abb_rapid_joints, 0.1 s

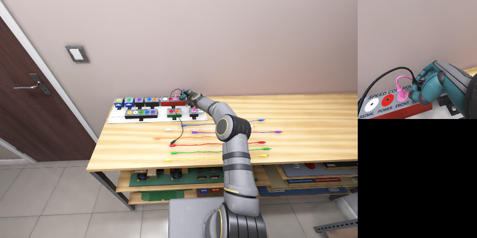R joints 11 64 27 58 36 0 2, 766 111 68, 43 69 -58, 85 -52 1, 3, tips 15 26 91, 15 46 93, 5 37 54. Torso joints 548. Base. Camera 20 156 645, 68 -3 -73, -4 -100 0
MoveAbsJ [10.6,64.4,27.1,58.3,36.4,0.1,2.2], vmax, fine, tool0;
g_MoveTo 2.7;
Set_thumb [14.8,26.2,90.8];
Set_index [15.5,45.8,92.6];
Set_middle [5.5,37.2,54.3];
Set_torso [548.1];
Set_base [0.0,0.0,0.0];

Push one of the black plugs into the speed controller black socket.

MoveAbsJ [10.9,65.0,27.8,58.0,36.0,-0.1,1.9], vmax, fine, tool0;
g_MoveTo 0.0;
Set_thumb [15.3,31.4,88.7];
Set_index [16.3,40.9,90.1];
Set_middle [5.5,37.1,53.6];
Set_base [0.0,0.1,0.0];
